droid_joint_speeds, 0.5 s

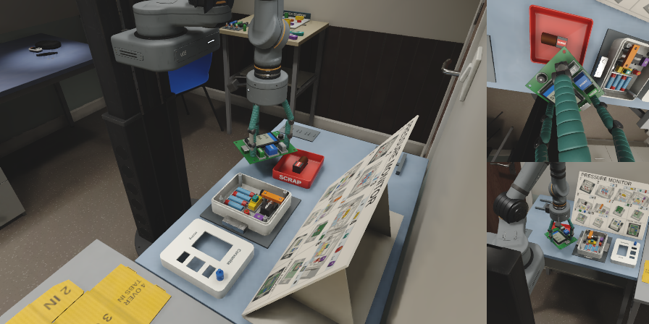R joints -23 48 42 136 -8 1 -74, 441 -49 85, 0 0 -100, 83 -56 0, 99. Torso joints 868. Base. Camera 796 -723 588, -43 68 -60, 85 53 -1

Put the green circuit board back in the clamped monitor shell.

[0.28, -0.05, 0.07, -0.27, 0.30, 0.23, 0.07, 0.35, 0.007, 0.000, 0.000, 0.000]
